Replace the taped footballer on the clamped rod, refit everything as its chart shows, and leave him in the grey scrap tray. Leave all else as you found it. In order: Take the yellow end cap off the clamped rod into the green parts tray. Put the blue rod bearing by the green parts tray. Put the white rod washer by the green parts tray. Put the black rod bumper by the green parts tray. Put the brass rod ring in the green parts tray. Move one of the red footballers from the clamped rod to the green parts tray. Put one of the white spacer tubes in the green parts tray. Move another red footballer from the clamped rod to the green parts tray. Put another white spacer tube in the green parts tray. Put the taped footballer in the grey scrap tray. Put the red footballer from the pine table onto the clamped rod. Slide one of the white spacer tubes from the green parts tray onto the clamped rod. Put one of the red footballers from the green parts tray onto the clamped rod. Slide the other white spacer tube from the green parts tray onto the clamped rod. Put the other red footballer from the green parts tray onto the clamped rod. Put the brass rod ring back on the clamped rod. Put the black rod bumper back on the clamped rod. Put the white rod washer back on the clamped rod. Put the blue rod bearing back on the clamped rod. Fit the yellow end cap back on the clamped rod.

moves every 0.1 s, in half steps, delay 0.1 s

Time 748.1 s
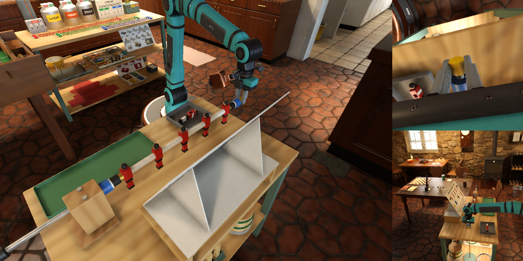C542 R550640456500600500570500429022

R499498501499500499538
hold
hold
R497496503500500500500
R499478501
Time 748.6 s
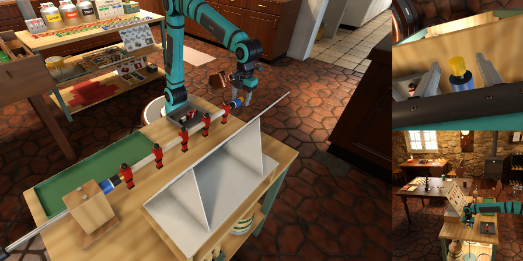C542 R550640456500600500570500429060

R499448501
R493412507
R484384517
R466376534
R448384553
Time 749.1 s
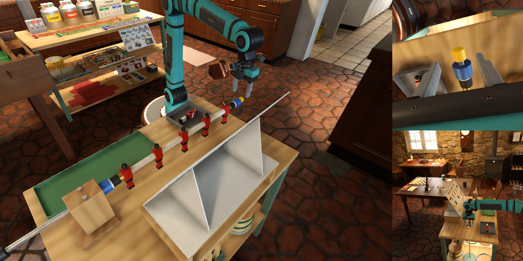C542 R549627457500600500570500429060

R436402566
R433422569
R440442561
R451458550
R464472535
